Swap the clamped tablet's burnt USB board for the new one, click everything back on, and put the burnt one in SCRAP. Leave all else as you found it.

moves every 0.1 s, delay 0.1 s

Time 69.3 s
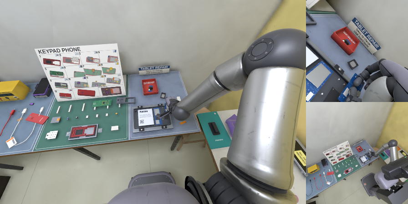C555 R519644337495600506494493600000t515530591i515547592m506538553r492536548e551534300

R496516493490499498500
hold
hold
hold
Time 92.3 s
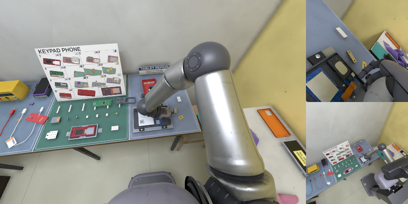C555 R515648331496599510596501526029t513511591i513568591m505537561r492534554e530540304

R524495515499460498500
R525498517499459498500m500500501
R525501517499459498500
R524503517498459498500
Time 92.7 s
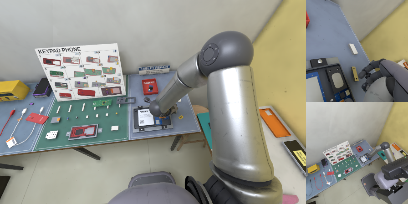C555 R523646336495600507575499566029t513511591i513568591m505537562r492534555e537535302

R523505516498459498500
R522508515499459499500
R517513511499463499500
R512516507500469499500
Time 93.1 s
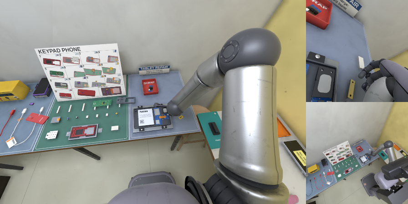C555 R531648341494600502537500593029t513511591i513568591m505537562r492534555e549536301

R506513504500480499500
hold
hold
hold
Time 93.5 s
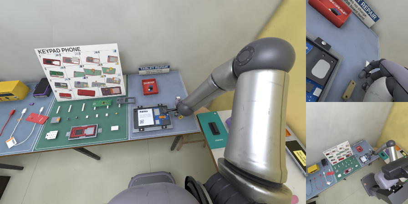C555 R533652343495600500515500599029t513511591i513568591m505537562r492534555e554539302

R499499499500500500500
hold
R499500499500499500500
R499503499500497500500
R499505499500496500500
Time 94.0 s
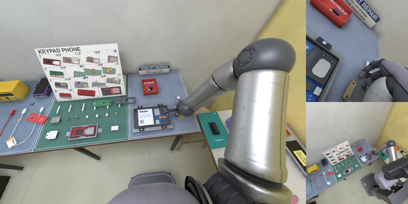C555 R533653343494600500514500599029t513511591i513568591m505537562r492534555e555540302

R499506500
R499506500
hold
R499503499
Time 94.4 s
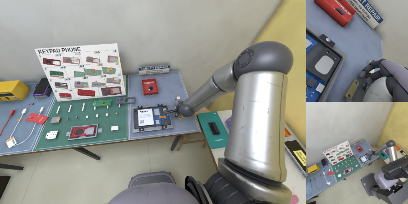C555 R533655343494600500511501599029t513511591i513568591m505537562r492534555e556542303

hold
hold
hold
Rt500503500i500496500
Rt501512500i501488500
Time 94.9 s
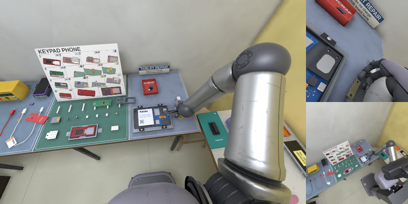C555 R533655343494600500511500599028t513511591i513567592m505537562r492534555e556542303

Rt501512500i501488500
Rt501509500i500495500
Rt500501499i501496498m500500499
Ri501495497m500500498r500500499
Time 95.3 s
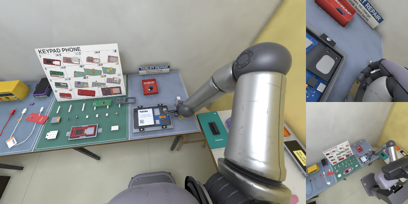C555 R533655343494600500511500599020t514517592i514562592m505537562r492534555e556542303

Rt499500498r500500498
R499499499t499502499m500500498
R499495499
R497486497500498500500t500503499i501495499m500500498r500500498
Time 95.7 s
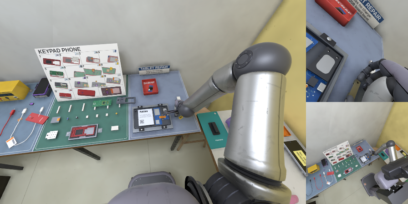C555 R533655343494600500511501599021t513515591i514561591m505537560r492534553e556542303

R492477495500495501500t500507498i501492498
R479473486500491502500
R466475478500488503500t500508497i501490497m500500498r500501499
R456483471500486504500
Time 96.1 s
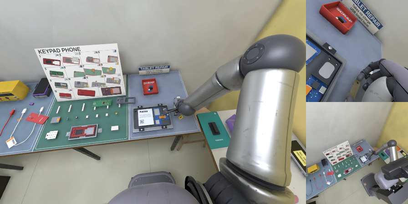C555 R528647339492600500503501600021t514516591i514561592m505537558r492534552e555535299

R453493470500486504500t501510497i502489496r500501499
R461504475500488503500e496509507
R473512483500491502500t500511497i502488496m500500499r500500499e499516511
R486512491i502487495r500500499e502514509
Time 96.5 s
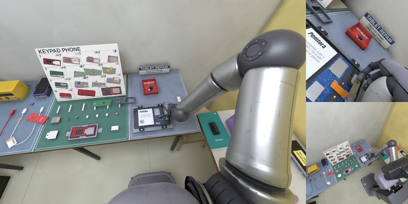C555 R514647331489599498488500599021t514516591i514561592m505537557r492535550e553536301

R494507496500498501500t500512496m500500499r500500499e501509505
R498502498500499501500t500513496i502486494m500500499r500500499e501503501
Re501500500
Rt501514495i503485493m500501499r500500499
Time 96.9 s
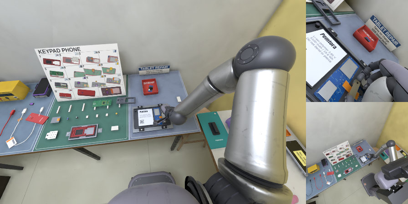C555 R513649330488599498486500599021t514516591i514561592m505537555r492535549e553538302

hold
Rt501516495i503484493m500500499r500501499
hold
R499500500500501500500t501517494i502483492m500500499r500501499
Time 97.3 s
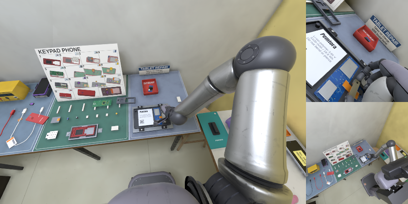C555 R513649330488599498486500599021t514516591i515561592m505537554r492536548e553538302

R498500500500504500500
R498501501500507499500
hold
hold
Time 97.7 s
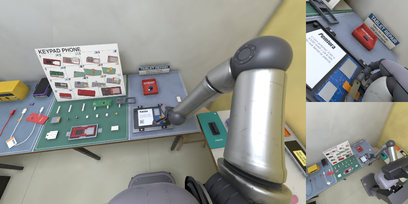C555 R513649330488599499492501600021t514516591i514561592m505538554r492536548e551538302

R499500500500501500500
hold
hold
hold
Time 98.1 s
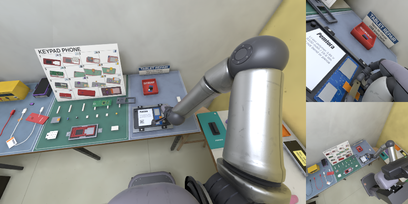C555 R513650330488599499493501600021t514516591i514561592m505538554r492536548e551539302

R499500499499499501500
R499500499499498501500
R499501499499498501500
R499502499
R499503499
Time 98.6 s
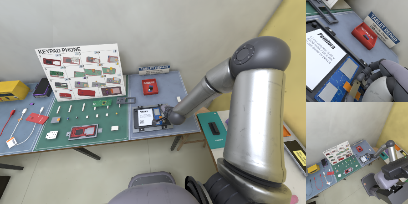C555 R512650330487599497491501600021t514516591i514561592m505538554r492536548e552539302

R499503499
R499503500
R499504500
R499504500
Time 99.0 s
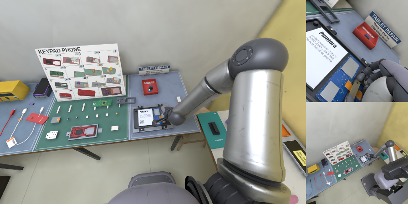C555 R512651330487599497491502600021t514516591i514561592m505538554r492536548e552540303

R499505499
hold
hold
hold
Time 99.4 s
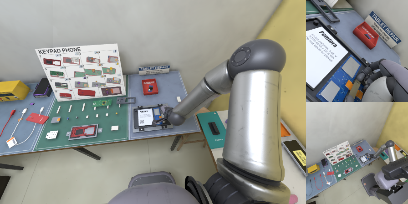C555 R512652331487599498491501600021t514515591i514561591m505538554r492536548e552541304

Rt500509497i501491497
R499502500t500500501i500499500
Rt500498500i500501500
R499501500t500497500i500503500
R499500499t498496500i499505500
R499497499t499493501i499509501m500499502r500499502
R500493499t499489507i499515510m500500505r500499504
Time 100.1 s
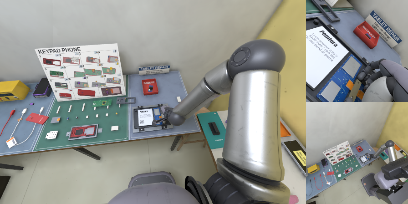C555 R512652330487599497491502600029t513510591i513566592m505537554r492536548e552541303

R500489499500501500500t501488512i500513514m500500505r500499504
R501484499499508498500t502490511m500500505r500499504
R504481498498516496500t501496506i501506504m500499504r500499504
R509479497498526493500t499498502i500502501r500499503
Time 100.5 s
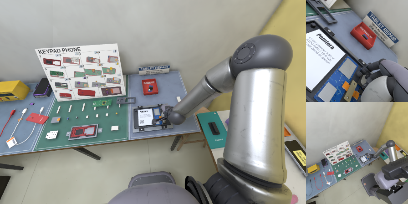C555 R513647330488599497498502600049t514497604i513581605m505537561r492534553e549536301

R516480495499534491500e461474485
R522484493500538490500
R527487492500540490500
R530489492501541490500
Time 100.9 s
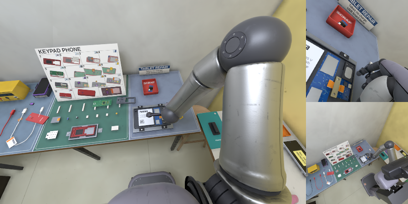C555 R520642329498600499537501593050t512497605i513582606m505536562r492534555e537528296

R531491492502541490500
R532492491504541490500
R533493491505541490500
R534494490505541490500
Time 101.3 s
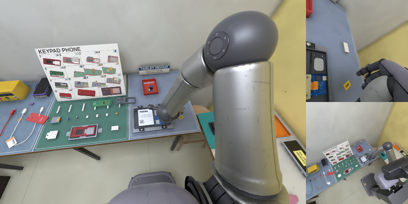C555 R531639326509600501575492565050t512497605i513582606m505536562r492534555e531527295

R534495491506540491500
R535496490507540491500
R535497491509540491500
R534497491510540491500
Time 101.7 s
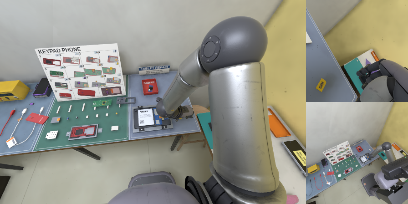C555 R543637323520598503595480524050t512497605i513582606m505536562r492534555e531530297

R534498491511540491500
R534498491512539491500
R535499490513538492500
R535500491515538492500
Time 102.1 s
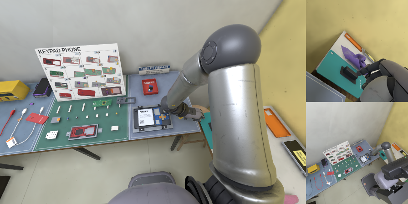C555 R555637321531595504593471477050t512497605i513582606m505536562r492534555e534534300

R534501491516538492500
R533502491517537492500
R533503491517537492500
R532504491518536492500
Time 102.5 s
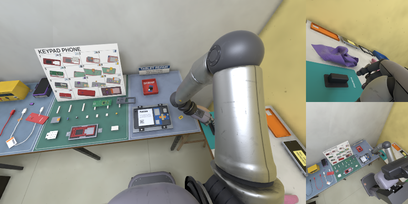C555 R567637318541591506571472435050t512497605i513582606m505536562r492534555e540537303

R531505492520536493500
R529508492521535493500e518508503
R526510493521534493500e517508502
R519514494520531494500e513511504
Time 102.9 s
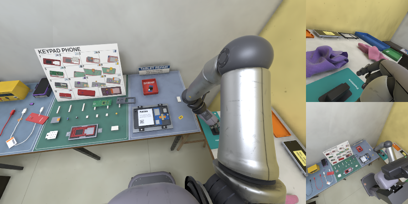C555 R577640315551586507536486408050t512497605i513582606m505536562r492534555e546540304

R512516496517526495500
R506512498511516497500
R502507499506508498500
hold
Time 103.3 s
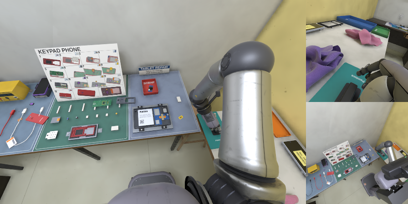C555 R581644314557582507513500401050t512497605i513582606m505536562r492534555e549543305

hold
hold
R500504500500498500500
R500510500499498501500
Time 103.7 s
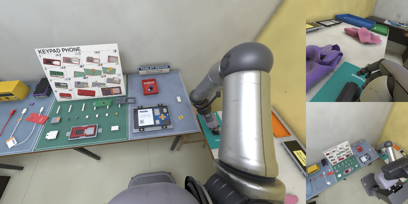C555 R581645315557582508513501401050t512497605i513582606m505536562r492534555e549543305

R500515500
R499516500
R499512500500499500500
R499507499
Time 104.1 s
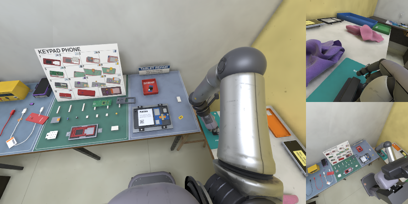C555 R581650315556582508514500401050t512497605i513582606m505536562r492534555e549547307

hold
hold
hold
Rt500501499i500499499
Rt501506496i500492491
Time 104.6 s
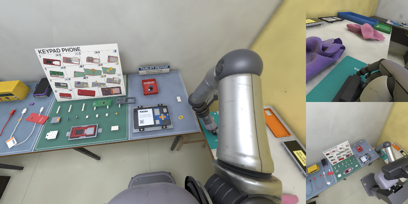C555 R581651315556582508515500401049t512497605i513581606m505536562r492534555e549548307

Rt501511489i500489487
Rt501510490i500493492
Rt499504498i500499501
Rt500505503i501495504m500500498r500500498
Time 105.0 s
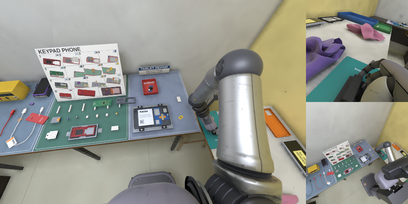C555 R581651315556582508515500401035t513507596i513573597m505536562r492534555e549548307

Rt500507503i501490502m500500497
R499498500r500500498
R499495500t500509498i500491498m500500497r500500498
R499484500r500500498
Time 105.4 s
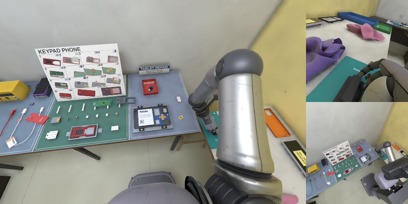C555 R581650315556582508515500401034t513507599i513571599m505536558r492534553e549548307

R496471499500497500500t501509498m500500497r500500498
R481463501500486500500r500500498
R463462503500474499500t501508499m500500497r500500498
R446469507500466499500
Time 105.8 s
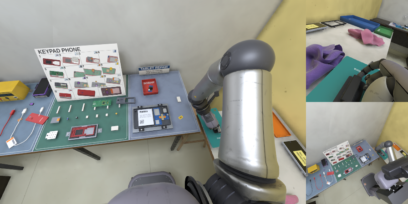C555 R576640316555582515527500404034t513507598i512571598m505536555r492534550e545538303

R436477509500464499500m500501498r500500498e447474483
R431485510500465500500e447483484
R430490511500466500500
R429493511500466500500i502491498m500501499r500501499
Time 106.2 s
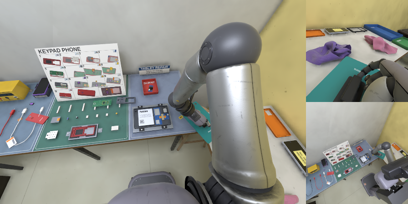C555 R555634320545582536563500422035t513507597i512571598m505537553r492534548e528531298

R428496511500466500500e464497488
R428498511500466500500e473501493
R429501511499466500500e485507500
R430503512499466501500r499501499e491512506
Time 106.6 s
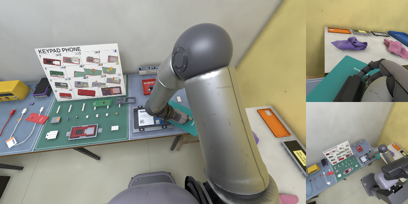C555 R531633324528582550588499453035t513506597i513570598m505538553r492535547e518531295

R430506513500466501500e493517509
R431511513500465501500e494523514
R435516512501465500500e496530517
R450522509500469500500e498532518
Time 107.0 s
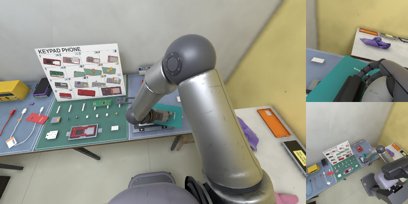C555 R507636329506582556600499491035t513506597i513570598m505538553r491536547e515538299

R468525505500476501500e496527513
R485519502500485501500e496517507
hold
hold
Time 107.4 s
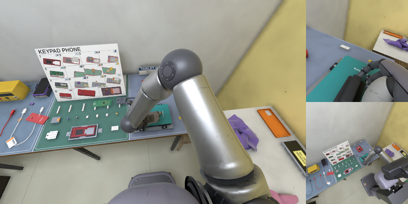C555 R498643330493582556599500512035t513506597i513570598m505538553r491536547e514545302

hold
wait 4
R501499500
R501499501
hold
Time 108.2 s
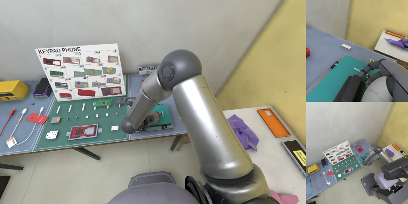C555 R498643331493582556599500513035t513506597i513570598m505538553r491536547e515545302

hold
hold
hold
R499503499500501500500
R499506500500503500500
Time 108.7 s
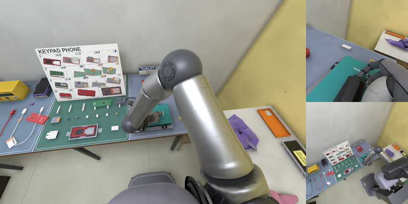C555 R499643331493582556599500513035t513506597i513570598m505538553r491536547e515545302

R499506500
hold
Rt501510499i500492498
R500500499
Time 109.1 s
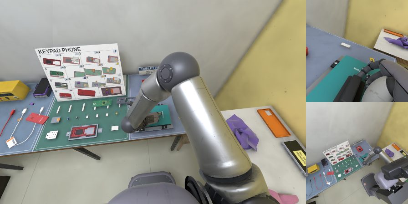C555 R498645331494582556599500510035t513506597i513570598m505538553r491536547e514547303

R500500499500500501500
hold
hold
hold
